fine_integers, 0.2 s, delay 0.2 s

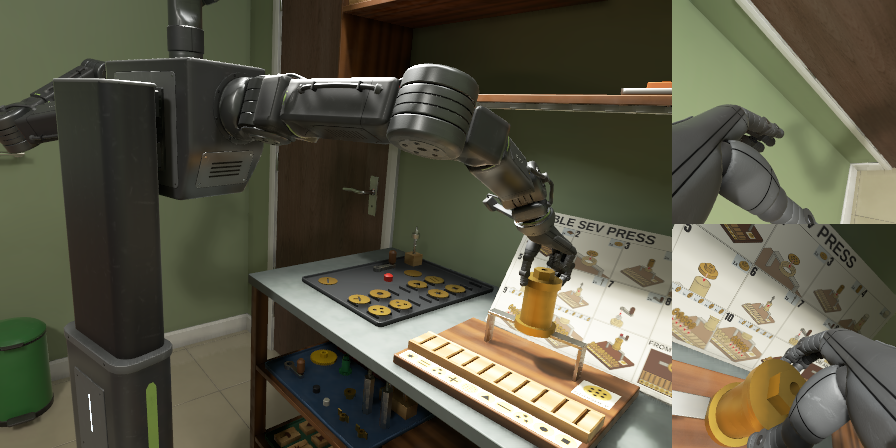R 388 -603 1025, -3 1 -100, 82 -57 -3, 65, tips 13 1 104, 20 78 105, 6 78 105, -8 35 48, -18 35 43. L 293 608 1242, 31 14 -94, -85 -40 -34, 81, tips 13 10 103, 18 -89 104, 3 -90 105, -11 -90 102, -24 -88 86. Base. Camera -476 -767 1304, 78 58 -24, 61 -79 6
38845,-60295,102472,-27647,-14505,320,6468,1336,86,10412,2035,7791,10502,565,7838,10515,-797,3478,4755,-1824,3494,4315,29289,60781,124161,-23924,15260,-2687,8060,1265,1035,10330,1774,-8905,10425,333,-8955,10524,-1054,-9011,10210,-2366,-8789,8574,0,0,0

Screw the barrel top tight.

38886,-60445,102651,-19504,-24555,154,7148,1243,-262,10412,1937,8108,10511,570,8075,10520,-793,3344,5371,-1838,3392,4684,29310,60782,124150,-23928,15264,-2675,8060,1265,1035,10330,1774,-8905,10425,333,-8955,10524,-1054,-9011,10210,-2366,-8789,8573,-8,-15,0
